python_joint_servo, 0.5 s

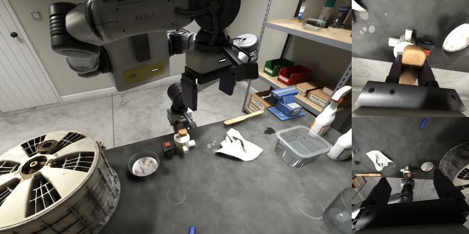R joints 120 7 -109 54 122 -97 44, 619 -51 1259, 0 0 -100, 0 -100 0, 94. L joints 96 18 -110 117 87 -72 84, 387 12 947, 0 0 -100, -26 -97 0, 35. Torso joints 337. Base. Camera 870 -283 1468, -68 39 -63, 53 85 -5
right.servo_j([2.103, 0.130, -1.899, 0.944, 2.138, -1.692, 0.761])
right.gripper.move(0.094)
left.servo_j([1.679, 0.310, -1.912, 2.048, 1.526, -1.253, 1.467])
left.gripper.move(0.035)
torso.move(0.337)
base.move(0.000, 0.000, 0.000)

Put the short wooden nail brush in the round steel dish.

right.servo_j([2.106, 0.127, -1.897, 0.936, 2.140, -1.698, 0.758])
left.servo_j([1.652, -0.007, -1.861, 1.802, 1.587, -1.269, 1.534])
left.gripper.move(0.000)
torso.move(0.333)
